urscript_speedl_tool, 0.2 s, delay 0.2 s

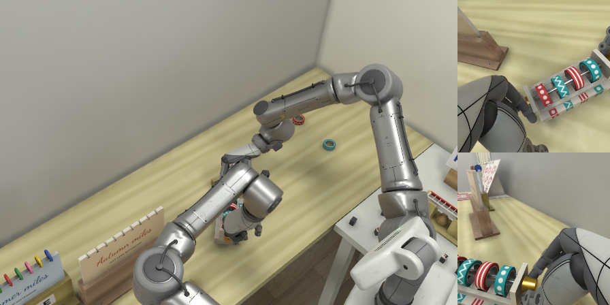R 93 1269 1074, -12 81 -57, -99 -9 8, 8, tips 16 33 134, 17 65 135, 7 49 68, -11 46 60. L 138 1248 897, 41 90 15, 91 -41 -2, 21, tips 14 -25 134, 16 -78 136, 7 -47 80, -11 -44 71. Base. Camera 1321, 5 72 69, 100 -7 0

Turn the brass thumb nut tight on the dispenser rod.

speedl(in_tool([0.000, 0.000, 0.000, 0.00, 0.00, 0.00]), a=5) # right
rq_move(255) # right
set_thumb([0.000, 0.000, 0.000]) # right
set_index([0.000, 0.000, 0.000]) # right
set_middle([0.000, 0.000, 0.000]) # right
set_ring([0.000, 0.000, 0.000]) # right
speedl(in_tool([0.003, -0.013, -0.016, 0.00, 0.00, 0.00]), a=5) # left
rq_move(203) # left
set_thumb([0.000, 0.000, 0.000]) # left
set_index([0.000, 0.000, 0.000]) # left
set_middle([0.000, 0.000, 0.000]) # left
set_ring([0.000, 0.000, 0.000]) # left
set_base([0.000, 0.000, 0.00])
